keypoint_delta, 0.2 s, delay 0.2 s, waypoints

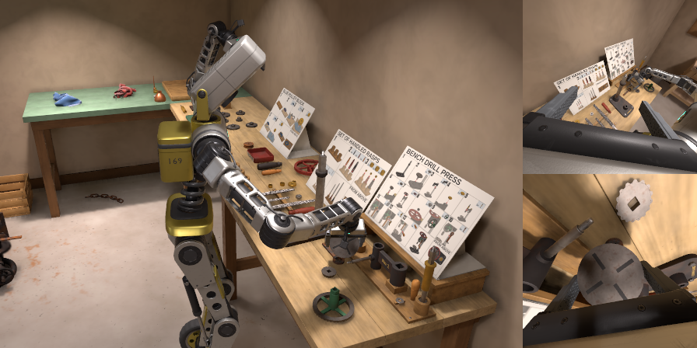R 300 923 1354, 6 90 44, -100 5 4, 103. L -22 404 1854, 74 50 -44, -53 3 -85, 110. Base. Camera 1005, 1 44 90, 100 -1 0

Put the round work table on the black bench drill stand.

R479457515469475560527527441 L499500500 B500500500
